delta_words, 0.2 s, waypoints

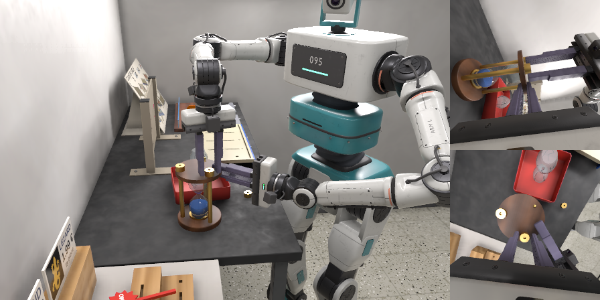R -40 461 879, 0 100 0, 94 0 35, 34. L -19 484 924, -87 0 50, 0 -100 0, 10. Base. Camera 645, 0 42 91, 100 0 0

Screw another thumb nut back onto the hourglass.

R near 1 ccw 17 L near 1 tipaway 0 close 9 B500500500
